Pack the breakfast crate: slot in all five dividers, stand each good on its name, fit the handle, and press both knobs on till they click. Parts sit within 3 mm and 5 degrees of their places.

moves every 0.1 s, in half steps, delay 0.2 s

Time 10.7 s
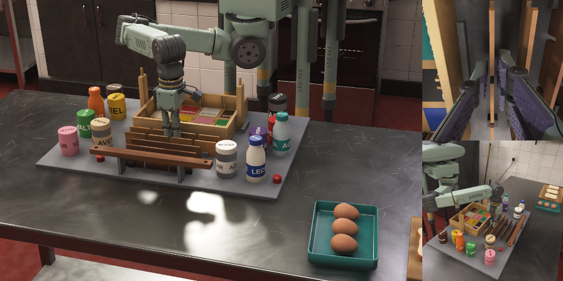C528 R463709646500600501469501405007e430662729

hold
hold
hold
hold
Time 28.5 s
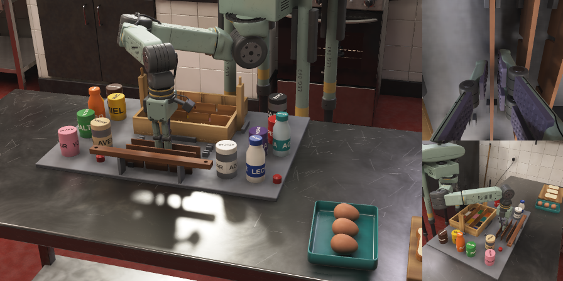C528 R458709630500600500470500405008e434658717

hold
hold
hold
R500478500
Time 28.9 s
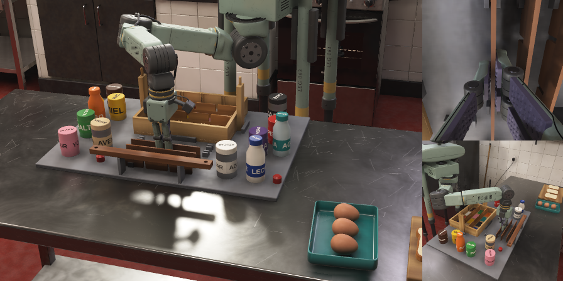C528 R458709630500600500469500405003e434658717

R500456502
R503438504500498500500
R508432509500494500500
R518446523502484500500
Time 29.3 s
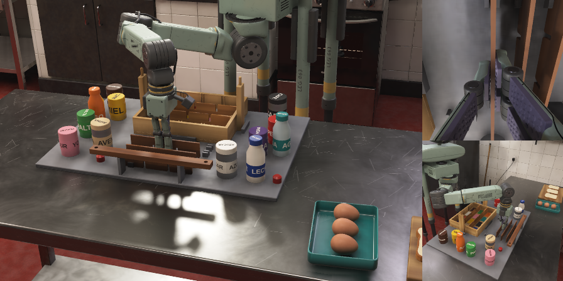C528 R458705630500600500470499405003e434656717

R525464536502474500500
R529480539500466498500
R527488540500462500500
R527494538502462500500
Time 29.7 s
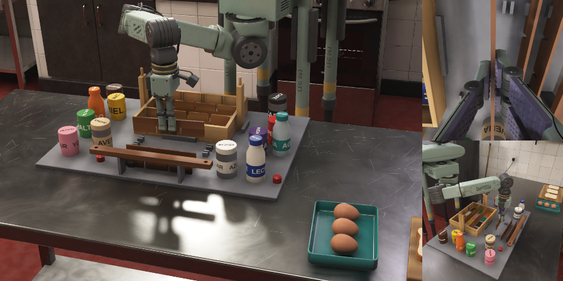C528 R462693635500600500481500402003e435651719

R527494536502464500500
R524496534502464498500
R522496533500464498500
R522498531500462500500e495506517
